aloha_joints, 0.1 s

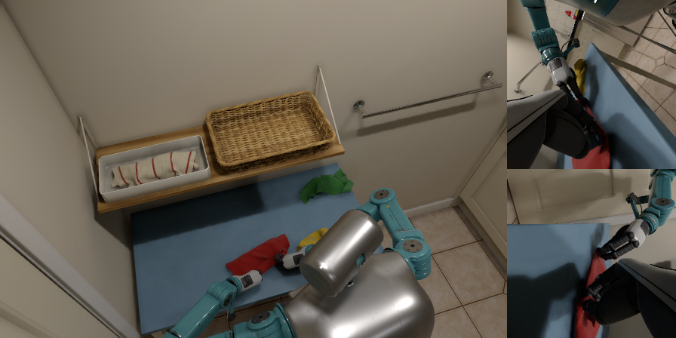R joints 76 29 -102 136 5 -64 19, 391 25 24, 64 6 -76, 0 100 8, 0, tips 15 48 121, 21 57 125, 4 56 124. L joints 51 80 -70 140 68 -25 -42, 369 172 25, 43 -17 -89, 4 99 -17, 0, tips 16 -42 122, 20 -56 125, 5 -51 123. Torso joints 202. Base. Camera -146 358 1386, 56 -24 -79, -43 -90 -3
[0.891, 1.403, -1.219, 2.451, 1.193, -0.430, -0.740, 0.00, 0.016, -0.042, 0.122, 0.020, -0.056, 0.125, 0.005, -0.051, 0.123, 1.333, 0.507, -1.774, 2.369, 0.094, -1.115, 0.334, 0.00, 0.015, 0.048, 0.121, 0.021, 0.057, 0.125, 0.004, 0.056, 0.124, 0.202, 0.000, 0.000, 0.000]

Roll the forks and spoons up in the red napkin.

[0.880, 1.413, -1.223, 2.465, 1.185, -0.419, -0.738, 0.00, 0.020, -0.073, 0.105, 0.020, -0.033, 0.113, 0.005, -0.045, 0.119, 1.323, 0.503, -1.777, 2.382, 0.083, -1.134, 0.336, 0.00, 0.020, 0.074, 0.105, 0.020, 0.035, 0.114, 0.005, 0.047, 0.119, 0.202, 0.000, 0.000, 0.000]
